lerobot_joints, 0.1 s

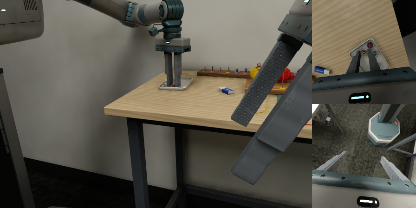R joints 88 37 -97 59 -75 108 -152, 639 -368 142, -47 2 -88, 8 100 -2, 128. L joints 46 58 -59 121 68 -94 113, 476 324 21, -1 0 -100, -83 56 0, 27. Torso joints 716. Base. Camera 593 -671 289, -18 93 -33, 98 17 -6
{"right_j1.pos": 88.1, "right_j2.pos": 36.6, "right_j3.pos": -96.5, "right_j4.pos": 58.6, "right_j5.pos": -75.5, "right_j6.pos": 107.8, "right_j7.pos": -152.0, "right_grip.pos": 100, "left_j1.pos": 46.1, "left_j2.pos": 58.1, "left_j3.pos": -59.3, "left_j4.pos": 121.4, "left_j5.pos": 67.5, "left_j6.pos": -94.1, "left_j7.pos": 112.6, "left_grip.pos": 21, "t1.pos": 715.8, "forward.pos": 0.0, "left.pos": 0.0, "turn_left.pos": 0.0}

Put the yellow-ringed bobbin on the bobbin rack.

{"right_j1.pos": 88.1, "right_j2.pos": 36.6, "right_j3.pos": -96.5, "right_j4.pos": 58.6, "right_j5.pos": -75.5, "right_j6.pos": 107.8, "right_j7.pos": -152.0, "right_grip.pos": 100, "left_j1.pos": 46.1, "left_j2.pos": 58.0, "left_j3.pos": -59.4, "left_j4.pos": 121.5, "left_j5.pos": 67.2, "left_j6.pos": -94.2, "left_j7.pos": 112.8, "left_grip.pos": 21, "t1.pos": 715.8, "forward.pos": -0.1, "left.pos": 0.2, "turn_left.pos": 0.0}
